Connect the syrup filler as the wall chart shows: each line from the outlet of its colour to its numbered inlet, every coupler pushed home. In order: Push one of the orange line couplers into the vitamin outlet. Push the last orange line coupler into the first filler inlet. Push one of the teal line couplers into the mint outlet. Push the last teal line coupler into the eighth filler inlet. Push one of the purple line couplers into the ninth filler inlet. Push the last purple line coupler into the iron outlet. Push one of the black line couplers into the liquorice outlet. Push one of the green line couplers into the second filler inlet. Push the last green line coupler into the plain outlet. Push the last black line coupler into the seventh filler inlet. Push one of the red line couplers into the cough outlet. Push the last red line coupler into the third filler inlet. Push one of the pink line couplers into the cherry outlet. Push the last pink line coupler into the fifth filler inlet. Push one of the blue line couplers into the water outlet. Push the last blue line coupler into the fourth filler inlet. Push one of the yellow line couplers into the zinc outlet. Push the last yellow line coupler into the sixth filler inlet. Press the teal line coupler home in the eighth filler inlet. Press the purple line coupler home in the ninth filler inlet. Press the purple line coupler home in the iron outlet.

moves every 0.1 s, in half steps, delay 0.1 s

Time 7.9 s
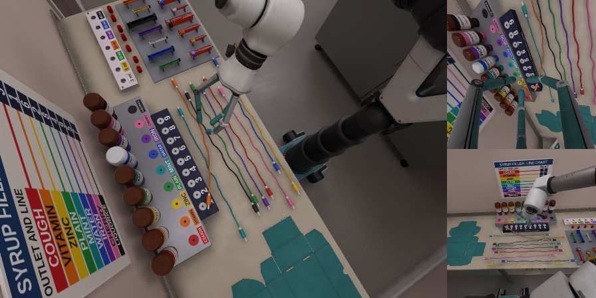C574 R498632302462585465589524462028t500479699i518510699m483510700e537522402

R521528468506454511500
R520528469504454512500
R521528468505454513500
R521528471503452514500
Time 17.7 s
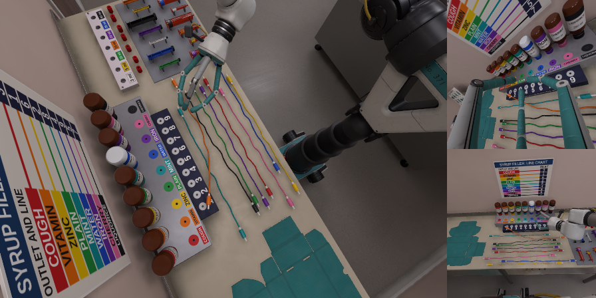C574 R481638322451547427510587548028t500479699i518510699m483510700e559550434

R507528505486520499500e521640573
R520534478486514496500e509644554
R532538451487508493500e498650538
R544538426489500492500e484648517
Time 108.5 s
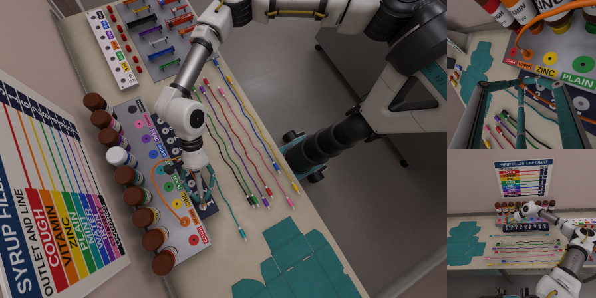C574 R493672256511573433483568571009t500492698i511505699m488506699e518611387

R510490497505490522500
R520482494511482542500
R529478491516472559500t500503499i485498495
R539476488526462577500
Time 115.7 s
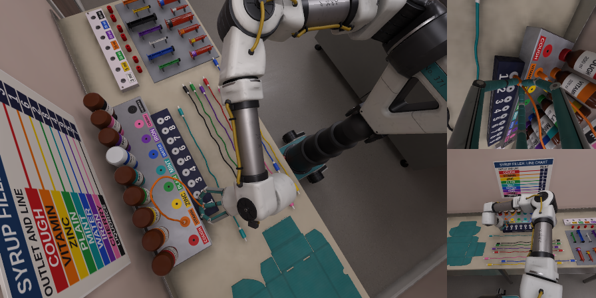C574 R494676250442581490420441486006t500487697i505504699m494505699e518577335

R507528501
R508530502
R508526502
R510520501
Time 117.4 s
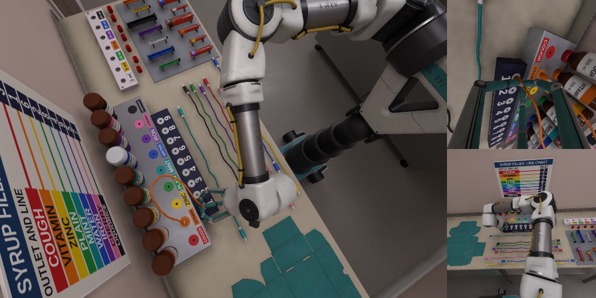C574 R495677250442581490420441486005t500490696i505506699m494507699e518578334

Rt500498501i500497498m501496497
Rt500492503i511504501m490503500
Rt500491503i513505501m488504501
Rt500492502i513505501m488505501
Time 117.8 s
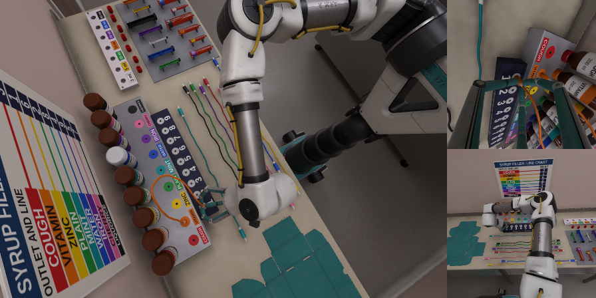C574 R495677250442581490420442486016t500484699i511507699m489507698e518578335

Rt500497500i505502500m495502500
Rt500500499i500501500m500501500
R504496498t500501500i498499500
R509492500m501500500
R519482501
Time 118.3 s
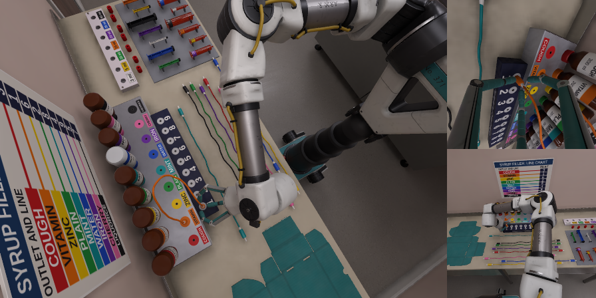C574 R495677250442581490420442486029t500479699i518511699m482511699e518578335

R539466504
R558448507t500498500i502501500m498501500
R578432510499502498500
R590424511495504496500m499500500
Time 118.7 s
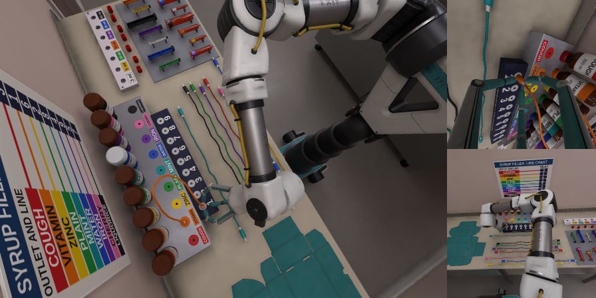C574 R499673251442581490420442486029t500479700i518510699m482511699e518575335

R591428505483512486500
R585438497468520474500
R566460487452532458500
R547484477442542443500
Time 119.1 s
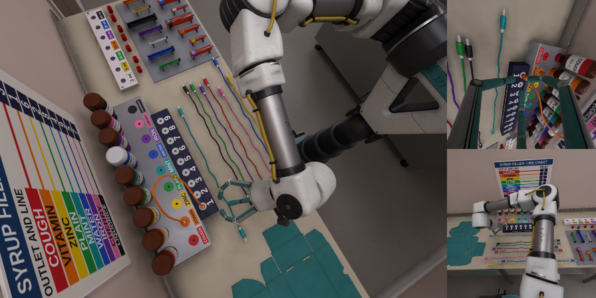C574 R513663252446583486416445494032t500477700i520511699m481511699e519569337

R529506469436552428500
R513524461434560415500
R507542458437566404500e482626605
R501558459444568396500
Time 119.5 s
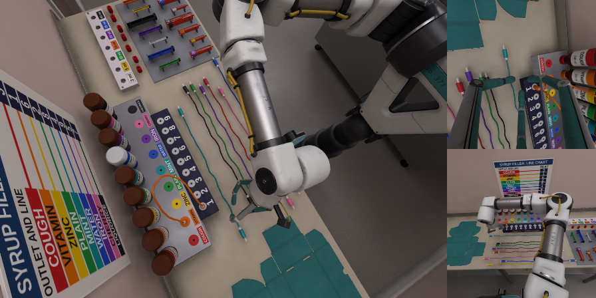C574 R521663246471591469406480529032t500477700i520511699m481511699e514579352

R498574462454564393500
R495584466463560393500
R493586474473550403500
R492580481481542415500
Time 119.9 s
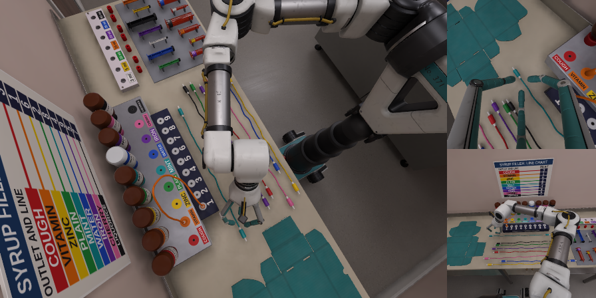C574 R524672239508586449428540557032t500477700i520511699m481511699e513601364

R494562489488530436500
R498542496492520456500
R501522497497510477500
hold
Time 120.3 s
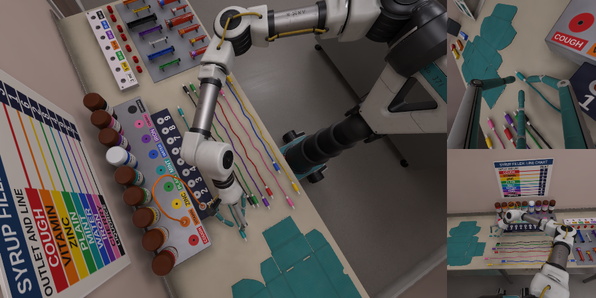C574 R524683236529574440462567564032t500477700i520511699m481511699e517619368

hold
hold
hold
R507500492
R511502483500500500500
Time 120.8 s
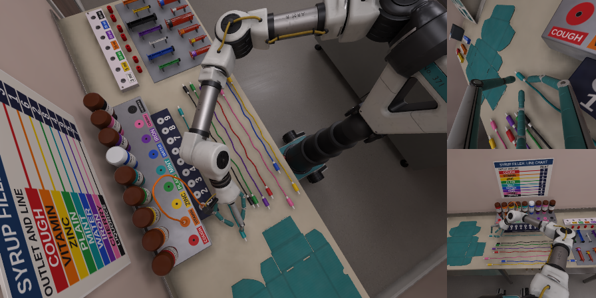C574 R524684236532572439467569564032t500477700i520511699m481511699e518621368

R518508470
R523516463
R525524462
R520530466
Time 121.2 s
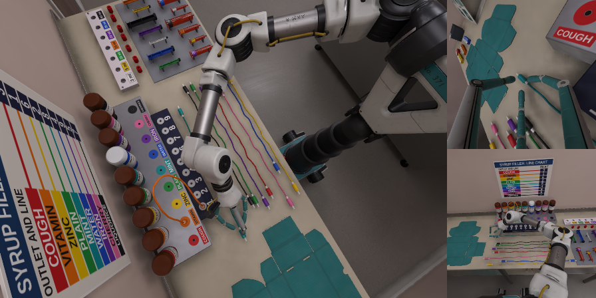C574 R526685233532572439467569564032t500477700i520511699m481511699e518622364

R515532478
R509532488
R504526495
R502520499
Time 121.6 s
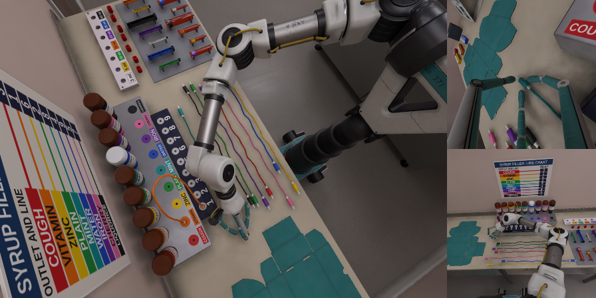C574 R528691229532572439467569564032t500477700i520511699m481511699e519625360

hold
R504508498500500500500m500503501
Ri501504501
R504506498t500503500i499503501m502503501
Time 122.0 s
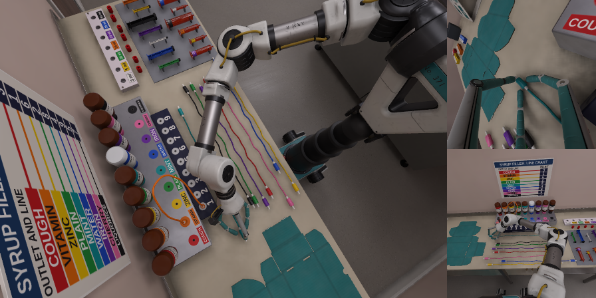C574 R528692229532572438467569564029t500477700i518508698m481508698e519626360

Rt500505500i497501501m504501501
Rt500505500
Rt500505500i497501501m504501501
Rt500505500i497501501m504501501
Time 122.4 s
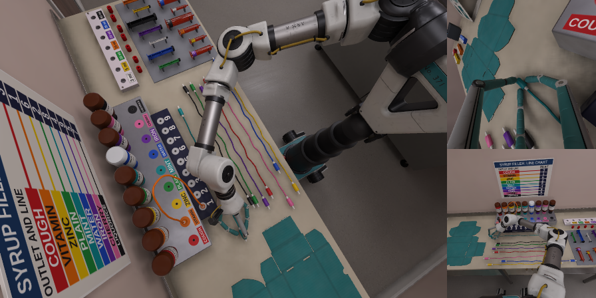C574 R528692228532572438467570564021t500483700i516506698m485506699e520626360

Rt500505500i496501501m504501501
Rt500505500i496501501m505500501
Rt500500499i496500500m501503500
Rt500504499m504500499
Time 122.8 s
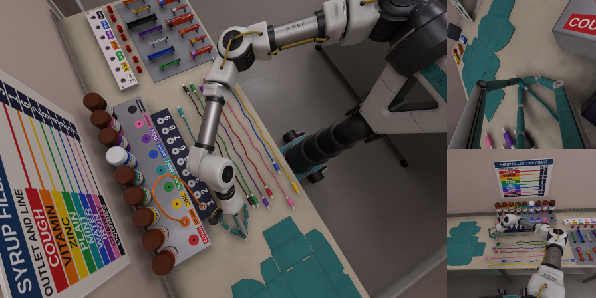C574 R528692228532572438467570564014t500487700i512505699m487504699e520626360

Rt500509497i490497497m511496496
Rt500514495i485494494m517493493
Rt500514495i483492493m519492493
Rm518492493
R502498504
R502494504
R501484506
R499474507i482493493m518492493
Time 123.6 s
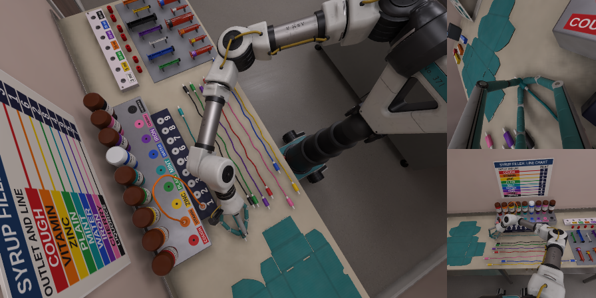C574 R528692228532572438467570564010t500490698i511504699m489504699e519626360

R499460510
R498452508t500508497i482492492m519491492
R498454508
R499464507
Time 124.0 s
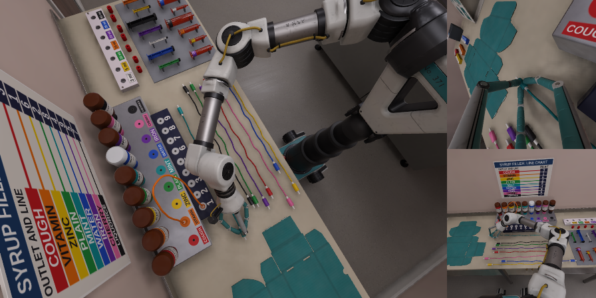C574 R527687230532572438467569564009t500492698i511505699m489504699e518624362

R500476504
hold
Ri481493492m520493492
hold
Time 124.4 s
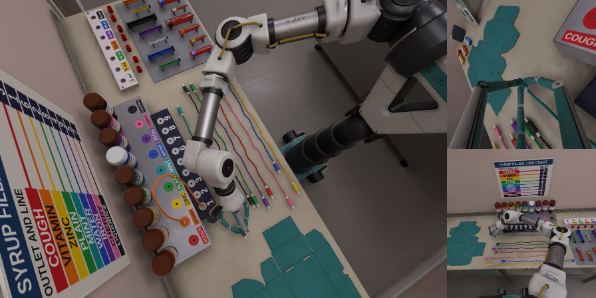C574 R527683231532572438467569564009t500492698i511504699m489504699e518621363

hold
R499486510498496508500
R490470524497490520500e492468527
R477448546497482540500
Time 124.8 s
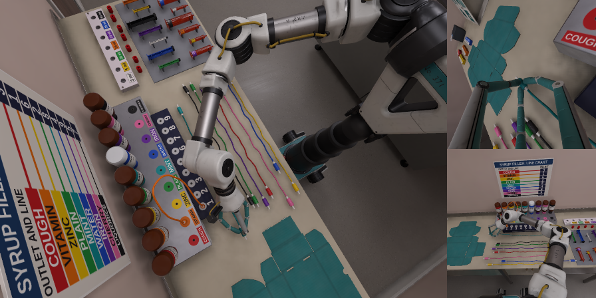C574 R527683231532572438466569564009t500492698i511505699m489504699e518621363

R465432566497472558500t500507498i481494492
R451424590499460578500
R441426609503450594500
R431442626511442605500
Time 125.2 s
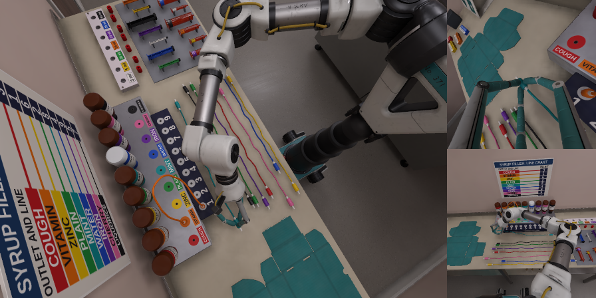C574 R519673242516579440436555554009t500492698i511505699m489504699e515607375

R427460635520434612500
R424478641531430613500i480494492m520494492
R422490642540428612500e522434588
R422496638551430607500e522442574
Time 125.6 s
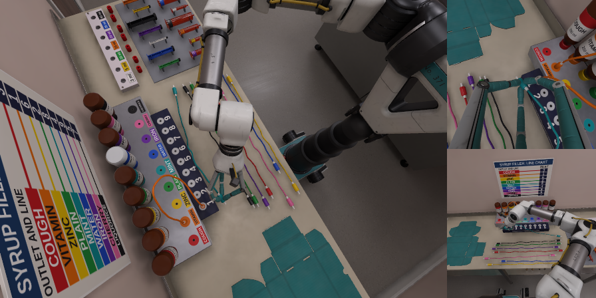C574 R506668263486585448404501528009t500492698i511505699m489505699e517595390

R424502629556434599500e522452561
R425506613557442585500e518460545
R422510592555450573500t500506498i481493492m521495492
R417510561548462556500
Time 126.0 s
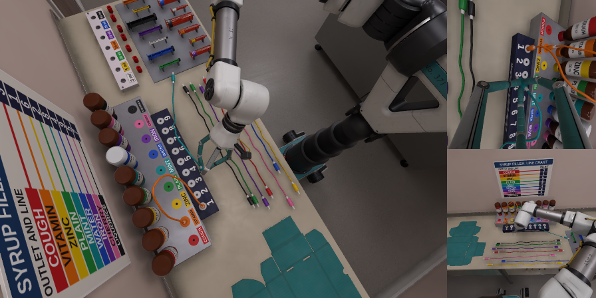C574 R493668282460583460412454492009t500492698i511506699m489505699e520590398

R410508531538472541500
R405504497525484525500t500505499i480494492
R404502474
R407498459
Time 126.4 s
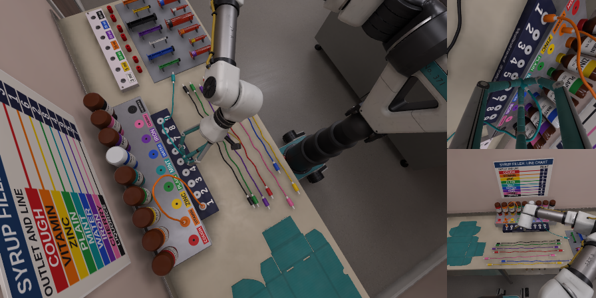C574 R478670290446578469430438465009t500492698i511506699m489505699e520587397

R415498457m521495492
R431496460
R447498469
R466496480
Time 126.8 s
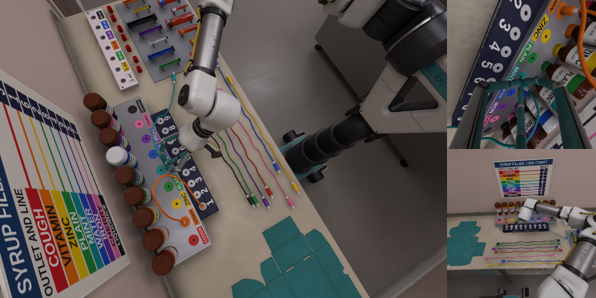C574 R464670284444578471432437463009t500492698i511506699m489505699e517587389

hold
R495496496
Rm522495492
hold
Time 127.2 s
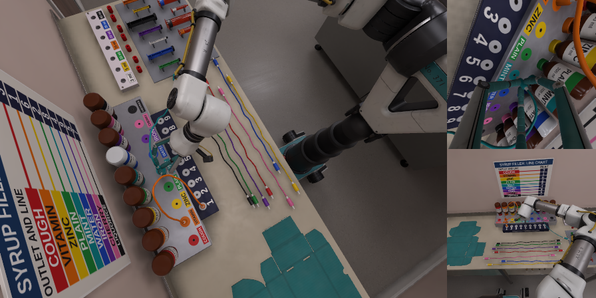C574 R459670281444578471432437463009t500492698i511506699m489505699e516588387

hold
hold
R502504499504496500500
R500512500508492498500
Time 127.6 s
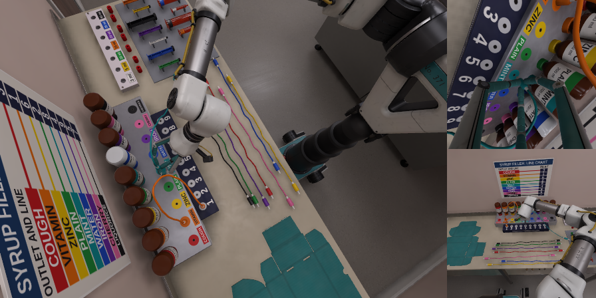C574 R459670281444577470432437463009t500492698i511506699m489505699e516588387

R500516500m522496492
R502516499m522496491
R502514499
R504512498i479494491
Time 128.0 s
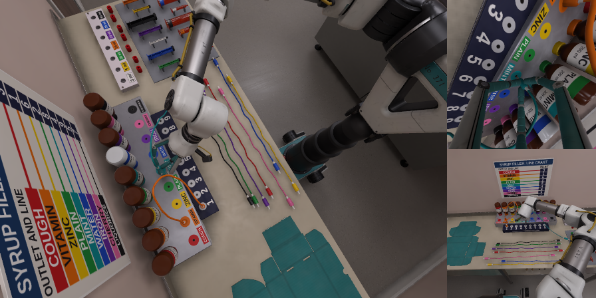C574 R459673282446579471433439459009t500492698i511506699m489506699e516589386

hold
Rt500504499
hold
Ri479494492
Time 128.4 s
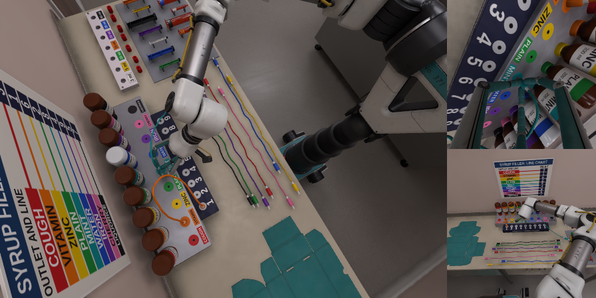C574 R459674282446579471433439458009t500492698i511506698m489506699e516589385

R502500499
hold
R502500499t500506498i474491489m527492489
R502506499t500511496i468489485m533489485
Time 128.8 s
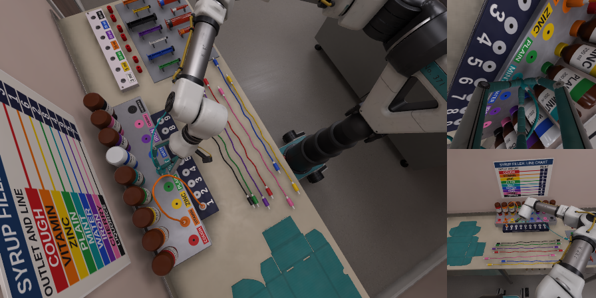C574 R459674282446579471433439458009t500492698i511506698m489506699e516589385

R504514498t500512495i468488484m534489484
R504520500
R504524500i469489485m532490485
R504524500t500509497i469489486
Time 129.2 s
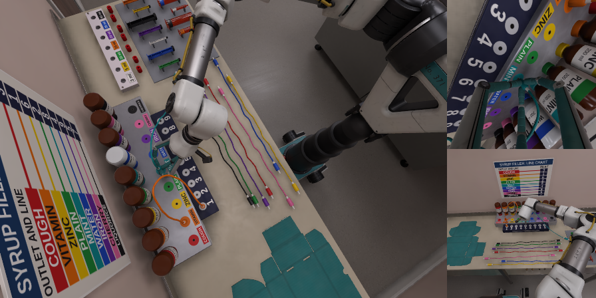C574 R459675282446579471433439458007t500495697i511507698m489506699e516590385

R504524500t500508498
Rt500506498m532488485
R502516499
R502506499
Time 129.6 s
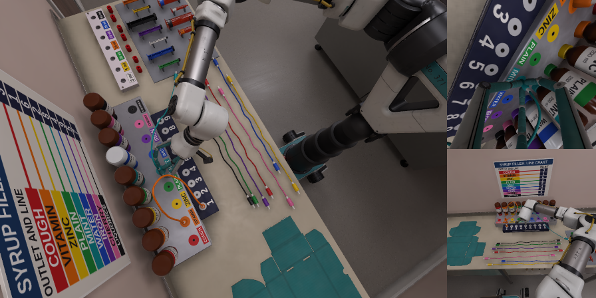C574 R459677282445578471433438459008t500496697i510508698m489508699e516591385

R502502499m533488485
Rt500506498
R502502499
Ri469488485
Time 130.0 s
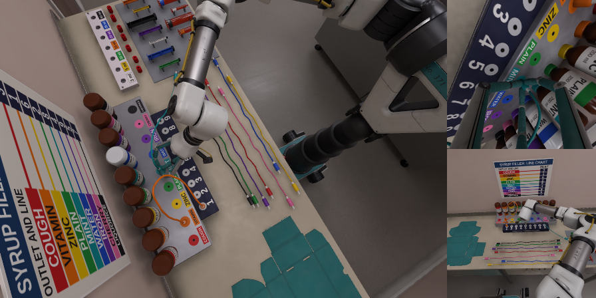C574 R459677282446579471433438459008t500496697i510508698m489508699e516591385

hold
Ri468488485
hold
R502502499
R502500499m534489484e500494500
R502496499t500505499i476491490m526491490
Rt500502499i491497497m509497497
Rt500500499i500501500m500501500
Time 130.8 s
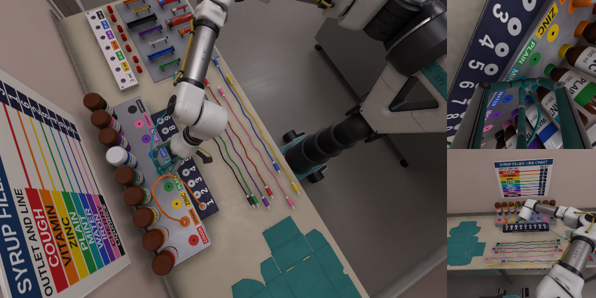C574 R459677282446579471433439458009t500495698i511508698m489507699e516590385

Rt500499500i501501500m499501500
Rt500498500i501501500m499501500
Rt500498500i501501500m499501500
Rt500492500i505503500m495503500
Rt500489501i506503500m494503500
Rt500490502i505501501m496501500
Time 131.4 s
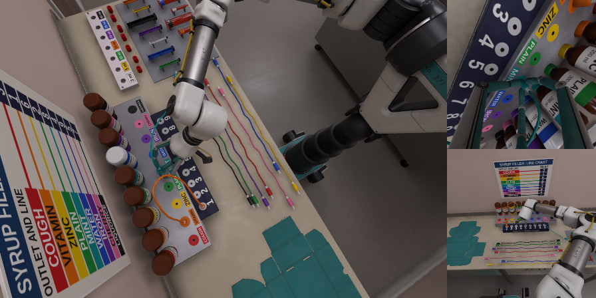C574 R459677282446579471433439458017t500490697i514510699m485509699e516590385

Ri501499501m500499501
R504496500t500496502
R510494501t500495502m501500500
R517486507t500494502
